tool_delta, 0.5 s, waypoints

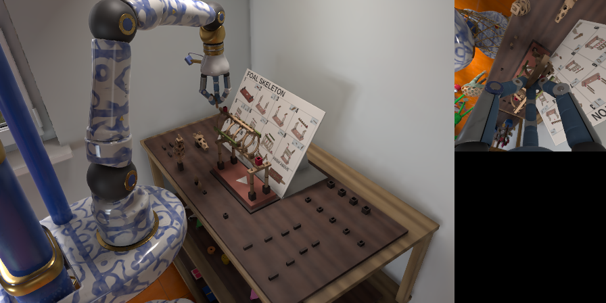R -64 511 1020, -2 100 -2, 84 3 54, 3, tips 0 -14 147, 6 5 145, -5 5 145. Base. Camera 833, -3 57 82, 100 6 0

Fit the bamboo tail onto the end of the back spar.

R509533497500501499502t500518490i483489487m517487487 B500500500
